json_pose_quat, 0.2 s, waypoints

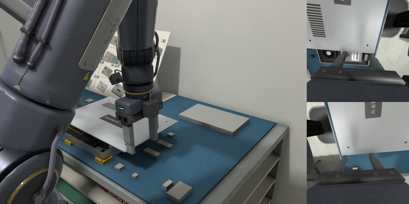R 389 -123 83, 0 -4 -100, 100 0 0, 70. L 390 196 84, 0 3 -100, -100 0 0, 70. Base. Camera -31 -531 431, 69 61 -39, 66 -75 -2
{"right": {"position": [0.389, -0.123, 0.083], "rotation": [0.015, 0.708, 0.706, -0.016], "gripper": 0.070}, "left": {"position": [0.390, 0.196, 0.084], "rotation": [0.009, -0.706, 0.708, 0.012], "gripper": 0.070}, "base": [0.000, 0.000, 0.000]}

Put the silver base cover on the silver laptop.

{"right": {"position": [0.384, -0.058, 0.084], "rotation": [0.004, 0.708, 0.706, 0.001]}, "left": {"position": [0.386, 0.239, 0.085], "rotation": [-0.001, -0.706, 0.708, 0.001]}}
